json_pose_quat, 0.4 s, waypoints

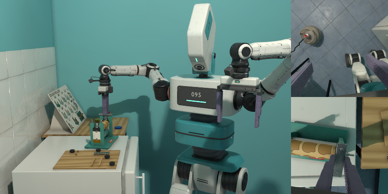R 74 -627 167, 0 0 -100, -92 -40 0, 21. L 353 263 299, 0 0 -100, 0 -100 0, 128. Base. Camera 1494 613 607, -82 -55 -18, -55 83 -1
{"right": {"position": [0.074, -0.627, 0.167], "rotation": [0.001, 0.835, -0.550, 0.002], "gripper": 0.021}, "left": {"position": [0.353, 0.263, 0.299], "rotation": [0.000, 1.000, -0.001, 0.001], "gripper": 0.128}, "base": [0.000, 0.000, 0.000]}

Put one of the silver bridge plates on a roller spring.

{"right": {"position": [0.073, -0.627, 0.161], "rotation": [0.001, 0.835, -0.550, 0.003], "gripper": 0.000}}
